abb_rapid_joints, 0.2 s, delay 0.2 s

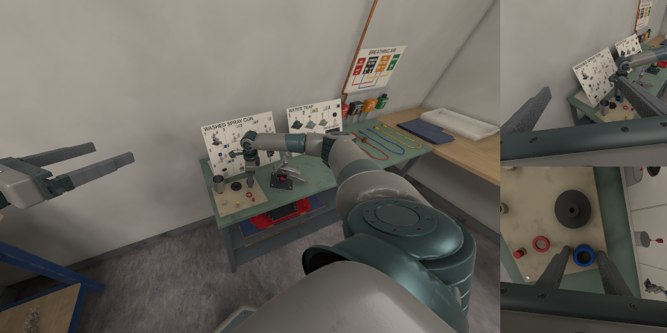R joints 60 55 -75 90 -107 81 -20, 603 -414 17, 0 0 -100, 81 -59 0, 53. L joints 46 25 -18 132 -115 77 12, 582 36 435, 50 -82 -28, -84 -53 6, 128. Torso joints 745. Camera 122 -51 687, 58 -44 -68, -60 -80 0
T_ROB_R: MoveAbsJ [59.9,55.0,-74.5,90.1,-107.1,80.6,-19.6], vmax, fine, tool0;
T_ROB_R: g_MoveTo 53.5;
T_ROB_L: MoveAbsJ [46.1,24.8,-18.0,132.0,-115.1,77.1,12.0], vmax, fine, tool0;
T_ROB_L: g_MoveTo 128.0;
Set_torso [744.9];

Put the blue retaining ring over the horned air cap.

T_ROB_R: MoveAbsJ [59.9,55.0,-74.5,90.0,-107.0,80.6,-19.6], vmax, fine, tool0;
T_ROB_R: g_MoveTo 5.4;
